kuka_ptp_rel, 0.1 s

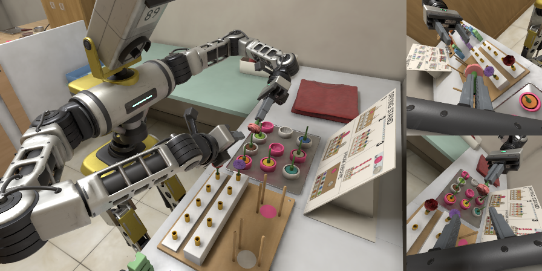R joints 100 42 -97 117 -54 29 -88, 378 49 1052, 0 88 -47, 57 39 73, 54. L joints 108 81 -107 109 -28 65 -130, 380 214 1045, 2 -89 -47, -59 37 -72, 5. Torso joints 369. Base. Camera 655 -426 1489, -49 63 -60, 81 59 -4

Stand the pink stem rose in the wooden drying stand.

R: PTP_REL {A1 -5.25, A2 1.49, A3 4.57, A4 -0.91, A5 3.60, A6 0.31, A7 -5.57}
L: PTP_REL {A1 -2.44, A2 -2.43, A3 1.13, A4 0.06, A5 4.67, A6 -3.28, A7 -3.30}
L: GRIP(5.4)
